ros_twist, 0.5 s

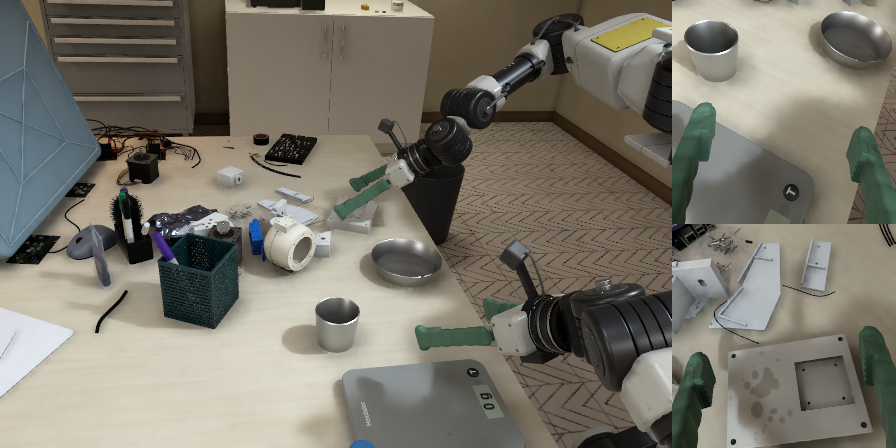R 562 -615 50, 70 -32 -64, -42 -91 0, 124. L 504 -119 104, 30 -75 -59, -93 -37 1, 114. Camera 818 471 623, -18 -85 -50, -98 18 6

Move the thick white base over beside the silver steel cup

right_twist: {linear: {x: 0.000, y: 0.001, z: 0.003}, angular: {x: 0.00, y: 0.00, z: 0.00}}
right_gripper: {position: 0.124}
left_twist: {linear: {x: 0.000, y: 0.000, z: 0.000}, angular: {x: 0.00, y: 0.00, z: 0.00}}
left_gripper: {position: 0.113}
